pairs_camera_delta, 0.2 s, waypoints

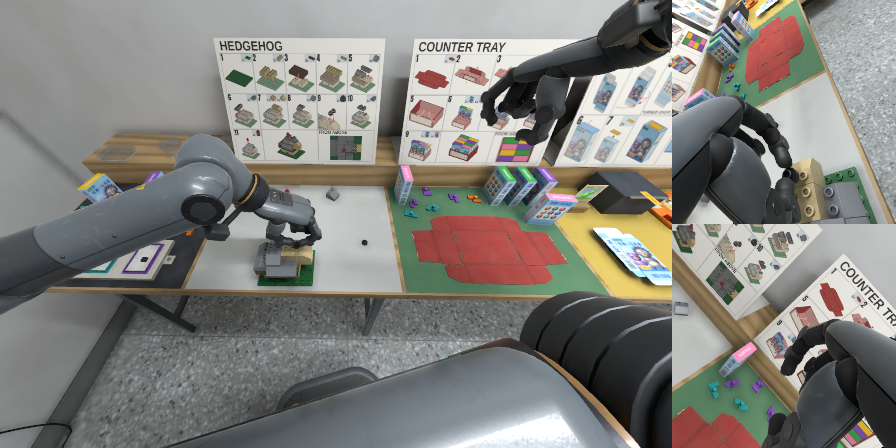R 282 -153 371, 1 64 77, -25 -74 62, 23, tips 17 19 108, 26 74 109, 6 44 74, -13 40 66. L -78 39 470, -1 65 76, -97 18 -17, 3, tips 17 -30 109, 25 -55 109, 6 -45 63, -14 -42 57. Head -14 51. Camera 494, 0 -63 -77

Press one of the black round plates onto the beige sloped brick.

R: position x=+0 y=+0 z=+0 grip=+1 thumb thumb_x=+0 thumb_y=+0 thumb_z=+0 index index_x=-1 index_y=+0 index_z=+0 middle middle_x=+0 middle_y=+0 middle_z=+0 ring ring_x=+0 ring_y=+0 ring_z=+0 | L: position x=+4 y=+8 z=+2 rotation rx=-0.7 ry=+0.0 rz=-0.2 grip=-3 thumb thumb_x=+2 thumb_y=-10 thumb_z=-4 index index_x=-1 index_y=+7 index_z=-5 middle middle_x=+0 middle_y=+0 middle_z=+0 ring ring_x=+0 ring_y=+0 ring_z=+0
